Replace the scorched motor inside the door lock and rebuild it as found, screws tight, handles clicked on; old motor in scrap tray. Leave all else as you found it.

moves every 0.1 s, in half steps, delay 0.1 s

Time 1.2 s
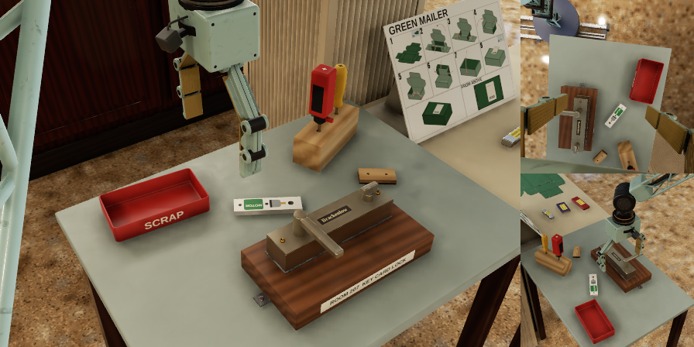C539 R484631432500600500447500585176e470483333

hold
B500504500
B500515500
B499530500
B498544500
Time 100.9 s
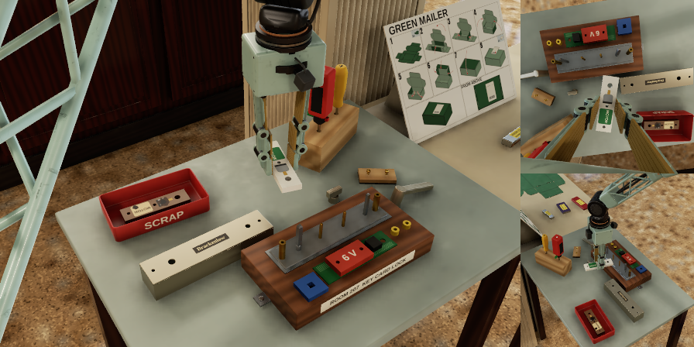C539 R510656455500600501403500475037e477496371

R531498453497562499500
R531498453497564499500
R531498450500564500500
R532502452500562500500
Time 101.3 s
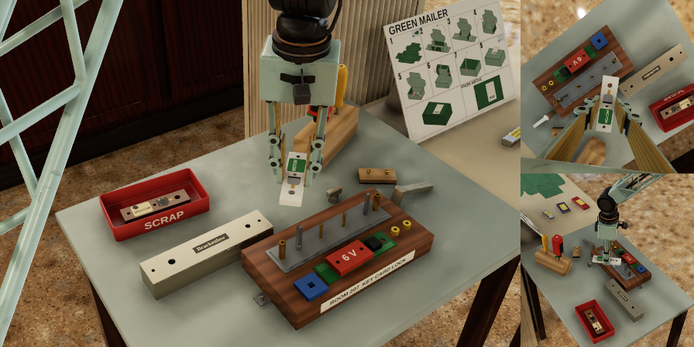C539 R517656445500600501403500522037e481492365

R532502452497562499500
R532500454497562499500
R530506455497564499500
R529516457497564499500
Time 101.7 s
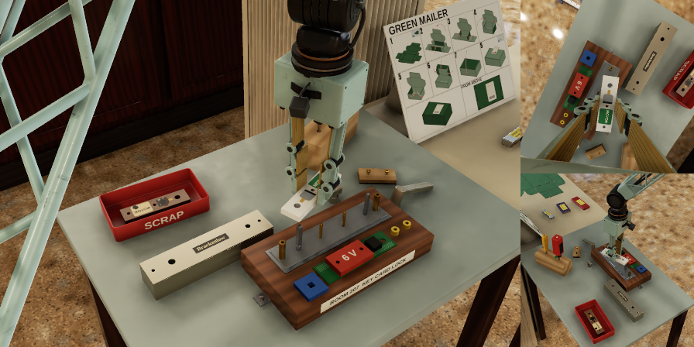C539 R523656435500600501423499564037e485489360

R519522468498548501500
R509514484500522500500
R502506496499506498500
hold
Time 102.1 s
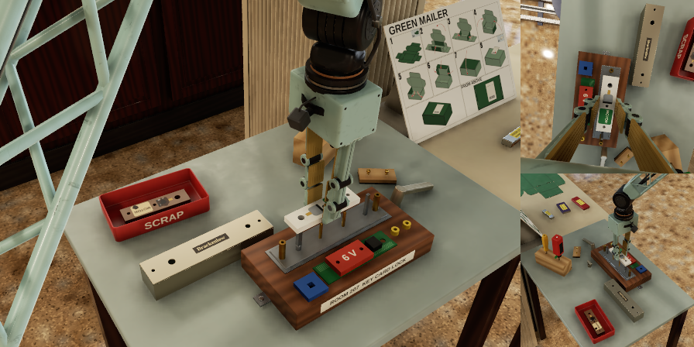C539 R527660429499600501444499583037e489489357

hold
hold
R497500499
R496502498
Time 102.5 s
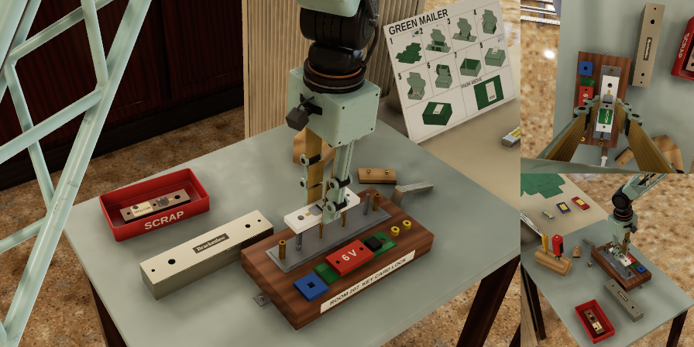C539 R527660429500600500445500583037e488489358

hold
R500504500
R500510500
R500518500
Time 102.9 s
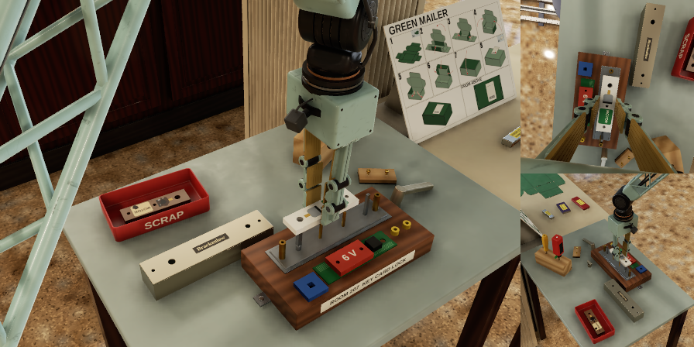C539 R526661429500600500445500583037e488489358

R500524500
R500528500
R500528500
R500524500
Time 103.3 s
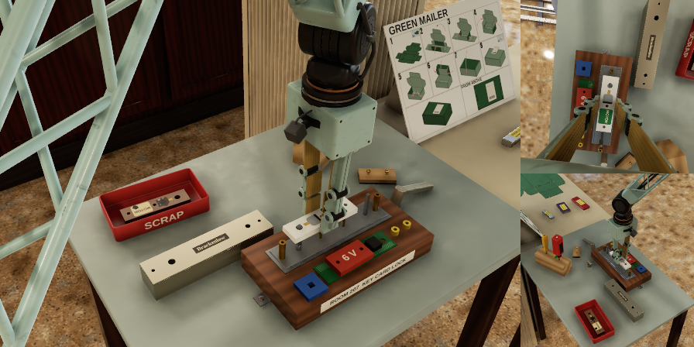C539 R526666429500600500445500583037e489492360

R500528500
R500536500
R500538500
R500530500
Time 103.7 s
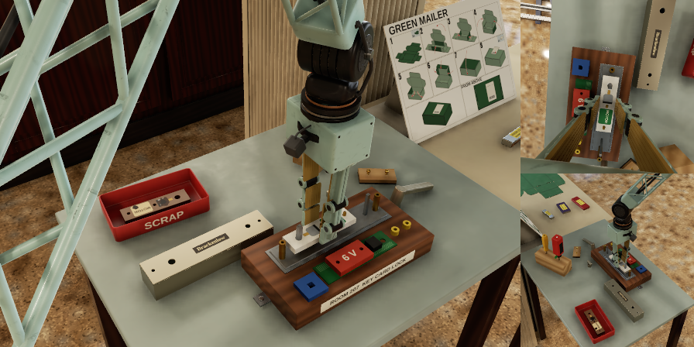C539 R526673429500600500445500583037e491495363

R500516500
hold
hold
R500500500500500500520
hold
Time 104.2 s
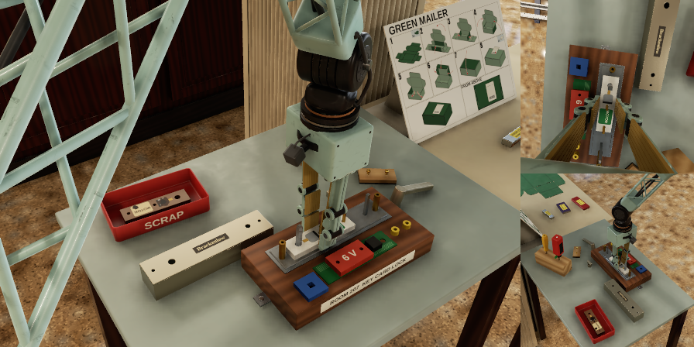C539 R526676429500600500445500583037e492498365

hold
hold
hold
hold
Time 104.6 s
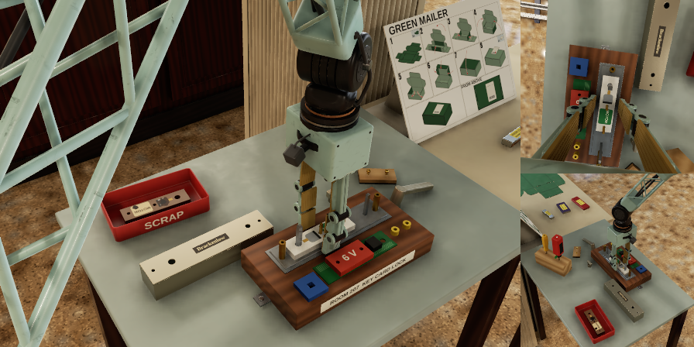C539 R526676429500600500445500583058e492498365

R500492500
R500478500
R499452498
R499422496
R496412476
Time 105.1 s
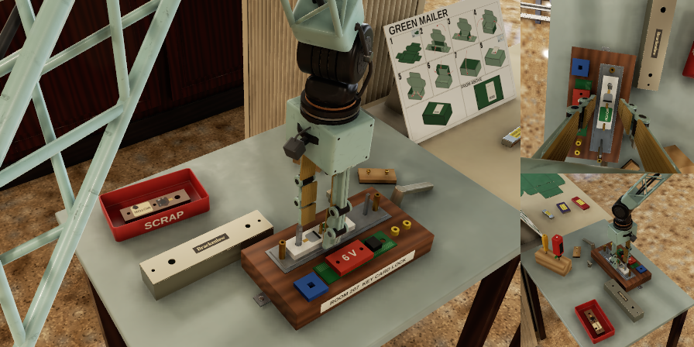C539 R526671429500600500445500583058e491495363

R490422446
R483452417
R480482402
R481518404
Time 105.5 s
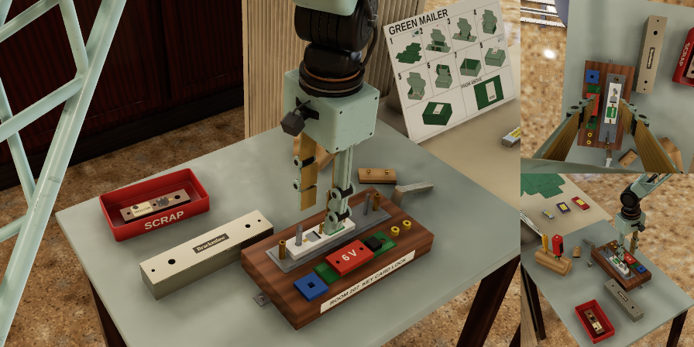C539 R524655419501600501445499583058e486482350

R485554421
R490576446
R496580476
R498560494
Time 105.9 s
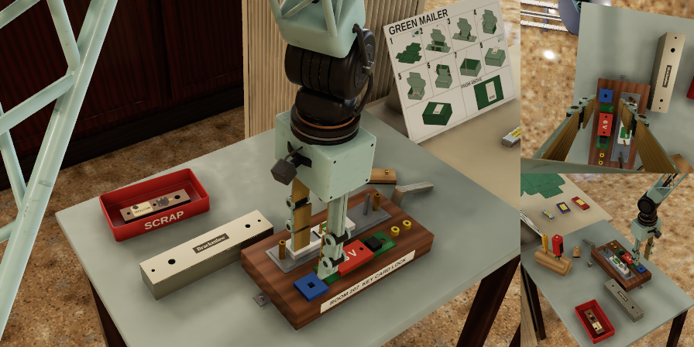C539 R521664402500600501445499583058e488480347

R499532498
R500508500
hold
hold
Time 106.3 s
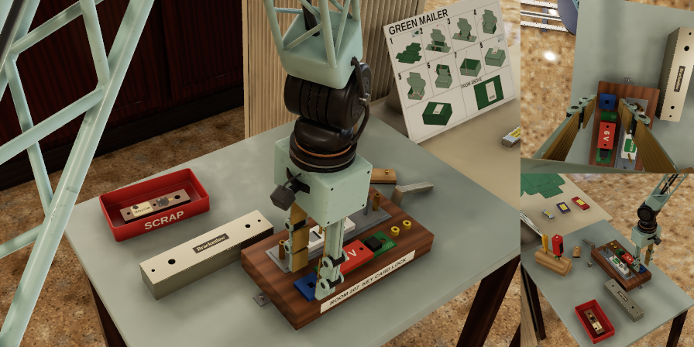C539 R521672401500600500444500583058e491485352

hold
hold
R500508500
R500516500
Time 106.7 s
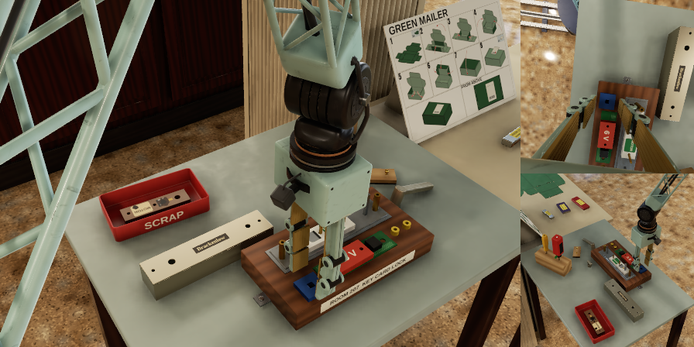C539 R521672401500600500445500583058e491485352

R500524500
R500524500
R500514500
hold
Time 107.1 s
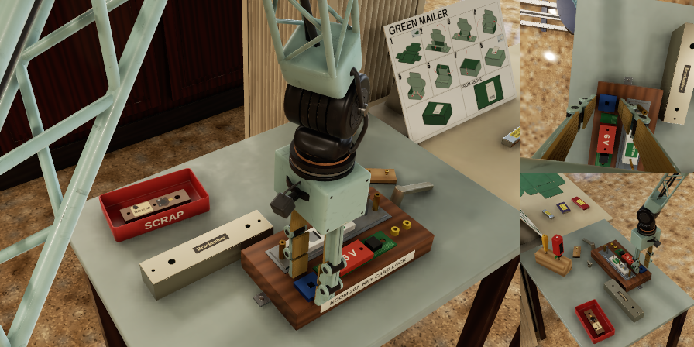C539 R521677401500600500445500583058e492488354

R500500500
hold
hold
hold
